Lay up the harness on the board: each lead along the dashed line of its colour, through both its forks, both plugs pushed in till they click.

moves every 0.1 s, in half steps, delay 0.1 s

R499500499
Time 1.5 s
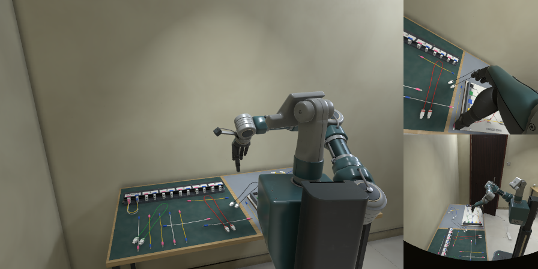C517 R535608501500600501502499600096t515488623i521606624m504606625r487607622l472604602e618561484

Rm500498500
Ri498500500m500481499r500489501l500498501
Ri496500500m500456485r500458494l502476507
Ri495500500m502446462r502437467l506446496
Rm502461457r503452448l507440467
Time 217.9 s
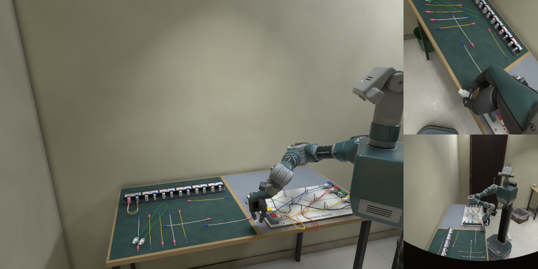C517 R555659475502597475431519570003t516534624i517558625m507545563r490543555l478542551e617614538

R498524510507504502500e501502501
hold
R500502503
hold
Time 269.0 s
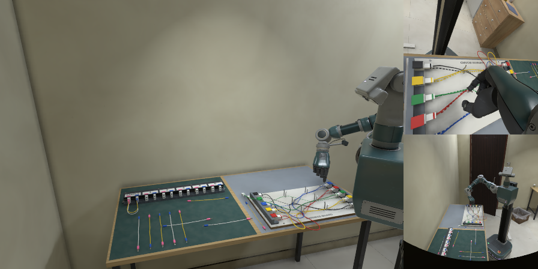C517 R656652549512599508452513413013t515527624i515567625m507543574r490540567l479539560e721569529

R429502507499572490500
R430502509496572490500
R430500509494572490500
R430500509489570491500
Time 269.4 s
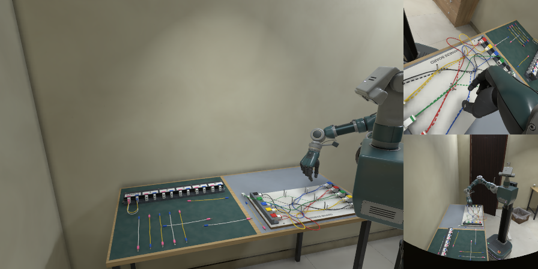C517 R644652550521598501421518442013t515527624i515567625m507543574r490540567l479539560e718572533

R430502509488570492500
R429502510486570494500
R426502510486570494500
R426502510485570492500
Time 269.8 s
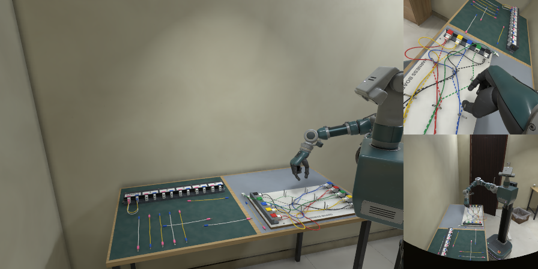C517 R630652552523596482403521484013t515527624i515567625m507543574r490540567l479539560e713578538

R423502510485570492500
R420500509484570491500
R419502508484568491500
R420502509485568492500
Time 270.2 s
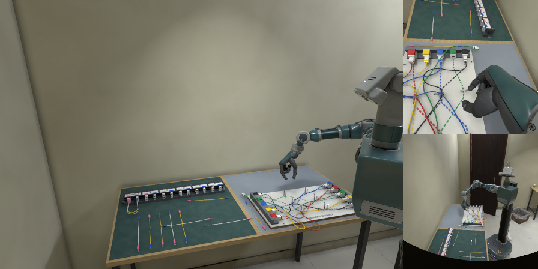C517 R612653554513591460410528533013t515527624i515567625m507543574r490540567l479539560e705588544

R422502508486568494500e451538520
R424500508486570494500
R430500506489568494500
R438502502493568495500
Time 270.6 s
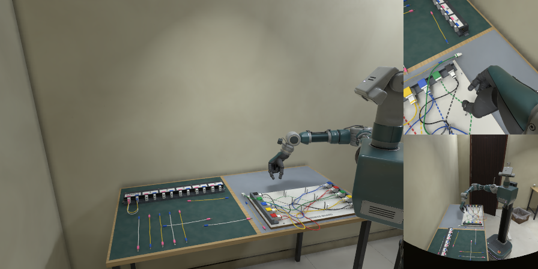C517 R597653556498586449432536563013t515527624i515567625m507543574r490540567l479539560e695597548

R445500501499568496500
R452500500503568492500
R458498497508568488500
R459498496509568486500
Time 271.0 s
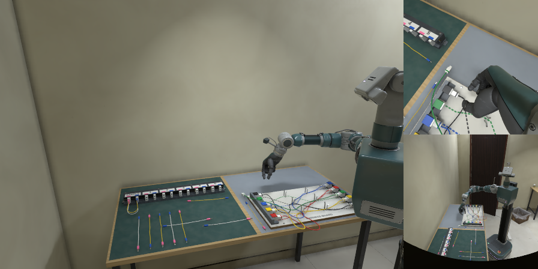C517 R583653558475585453474541587013t515527624i515567625m507543574r490540567l479539560e685603550

R462498496509568484500
R462500496508568482500
R462500496507568481500
R459502496504566480500e391516492
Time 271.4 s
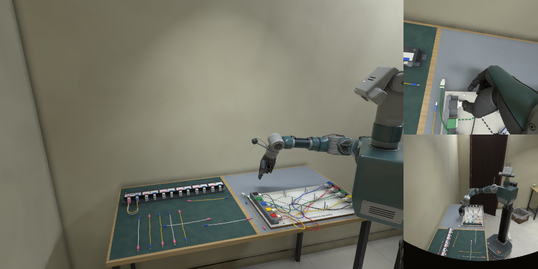C517 R574653559466590472522536591013t515527624i515567625m507543574r490540567l479539560e668609552

R458508497504566478500
R458516497506566476500e382502479
R455528497505564472500e377494470
R453536499505562469500e372482461
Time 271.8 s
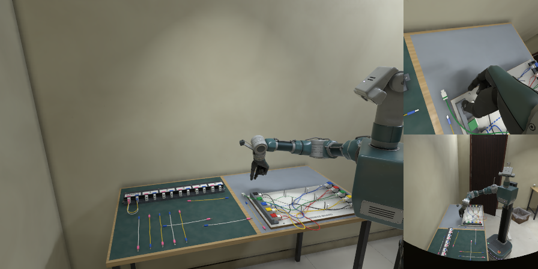C517 R566655559472595490565527571013t515527624i515567625m507543574r490540567l479539560e645612549

R456540499503556468500e374472454
R460540500503550470500e379470445
R467530502503540476500e396476440
R477524501501528483500e414490442
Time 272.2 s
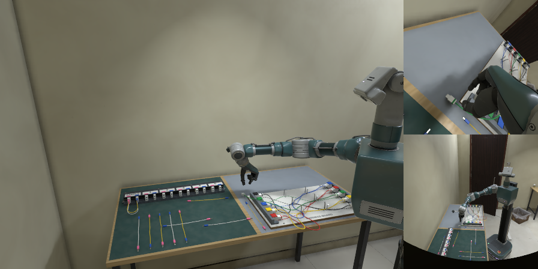C517 R557663560491600499591509540013t515527624i515567625m507543574r490540567l479539560e620607540

R490512501499518490500
R499504499
hold
hold
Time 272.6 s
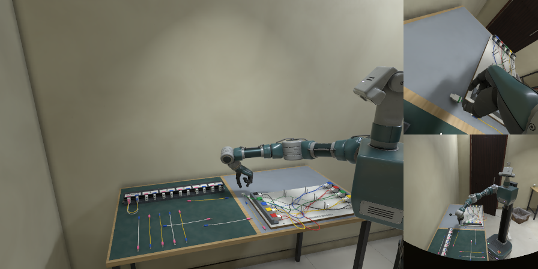C517 R554667561500600500597500526013t515527624i515567625m507543574r490540567l479539560e608606533

R501500499
R500500497
hold
hold
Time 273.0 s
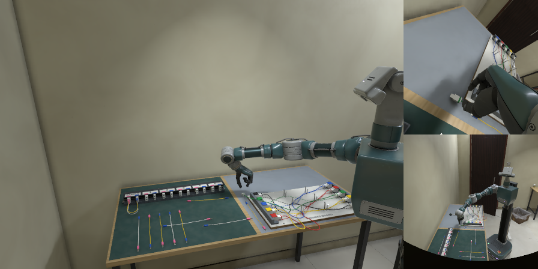C517 R554667561499600500596501526013t515527624i515567625m507543574r490540567l479539560e608606533

hold
R503498497
R504498496
hold
hold
